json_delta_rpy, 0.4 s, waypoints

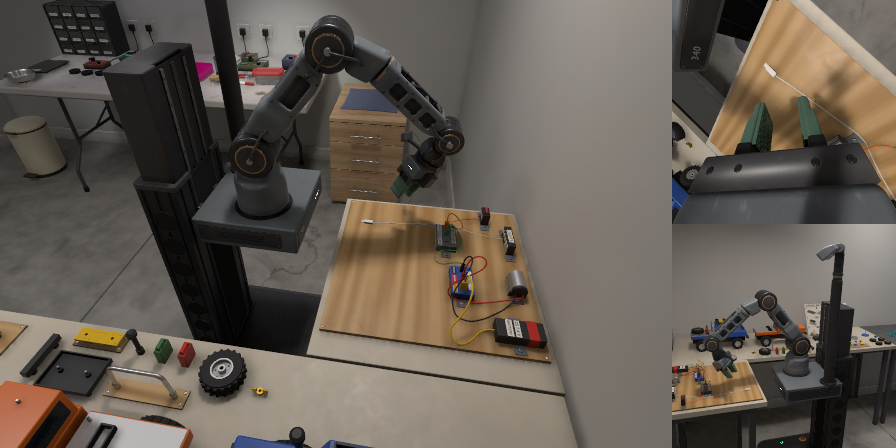R 433 54 116, -48 3 -88, 61 72 -32, 34. Base. Camera 428 -839 707, -15 76 -63, 98 19 -1

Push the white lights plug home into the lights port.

{"arm": {"position": {"x": -47.1, "y": -6.6, "z": -13.9}, "rotation": {"roll": 17.4, "pitch": 12.9, "yaw": 16.8}}}
